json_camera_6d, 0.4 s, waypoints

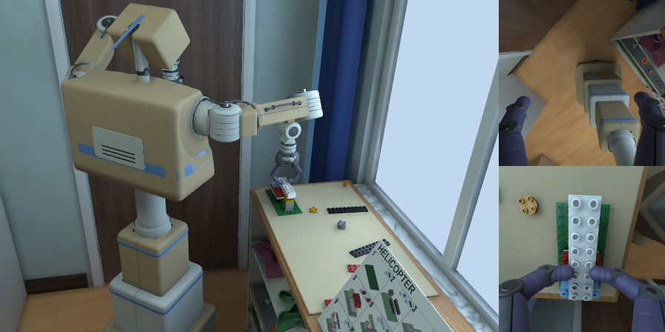R 141 69 1783, -3 88 47, -97 9 -23, 17, tips 0 -17 131, 0 16 131. L -308 -210 1835, -3 89 46, 89 24 -40, 126, tips 0 75 146, 0 -74 147. Base. Camera 1857, 3 -88 -46
{"right": {"position": [0.141, 0.069, 1.783], "rotation": [0.243, 0.459, -0.855, -0.970, 0.091, -0.226], "gripper": 0.017, "thumb": [0.000, -0.017, 0.131], "index": [0.000, 0.016, 0.131]}, "left": {"position": [-0.308, -0.210, 1.835], "rotation": [0.461, -0.400, 0.792, 0.887, 0.237, -0.397], "gripper": 0.126, "thumb": [0.000, 0.075, 0.146], "index": [0.000, -0.074, 0.147]}, "base": [0.000, 0.000, 0.000]}

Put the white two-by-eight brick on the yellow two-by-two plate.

{"right": {"position": [0.141, 0.070, 1.782], "rotation": [0.243, 0.459, -0.855, -0.970, 0.092, -0.226], "gripper": 0.002, "thumb": [0.000, -0.007, 0.125], "index": [0.000, 0.000, 0.123]}, "left": {"position": [-0.308, -0.210, 1.835], "rotation": [0.461, -0.400, 0.792, 0.887, 0.236, -0.397], "gripper": 0.126, "thumb": [0.000, 0.075, 0.146], "index": [0.000, -0.074, 0.147]}, "base": [0.000, 0.000, -0.001]}
